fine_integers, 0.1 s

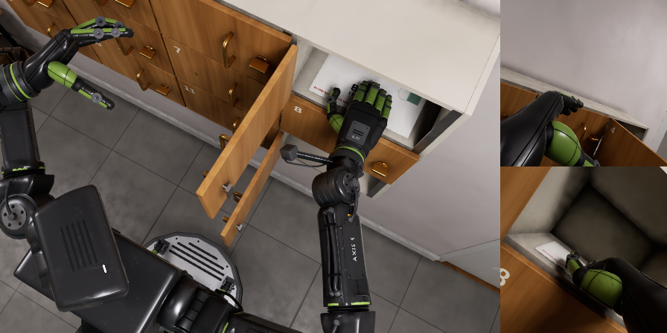R 542 -300 1313, 55 4 -83, 83 6 56, 16, tips 69 80 80, 25 110 122, 4 112 125, -12 108 121, -29 104 102. L 322 71 1533, 30 -92 -25, -89 -17 -42, 96, tips 15 12 123, 21 -106 124, 4 -106 125, -13 -107 122, -28 -104 102. Camera 112 -298 2163, 26 15 -95, 48 -88 -1
54206,-29966,131251,18297,19556,5927,1584,6907,8038,8022,2481,11042,12239,389,11200,12510,-1242,10819,12134,-2918,10425,10190,32205,7060,153258,14185,-16339,15402,9600,1501,1195,12310,2112,-10563,12425,399,-10616,12531,-1257,-10692,12153,-2816,-10436,10223

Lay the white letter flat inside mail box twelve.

51944,-29870,130696,18428,19732,5763,0,6885,8057,7999,1781,10442,12439,589,9600,12710,-1247,10578,12147,-2822,10433,10179,32189,7025,153263,14176,-16347,15406,9600,1501,1195,12310,2112,-10562,12425,399,-10616,12531,-1257,-10692,12153,-2816,-10435,10223
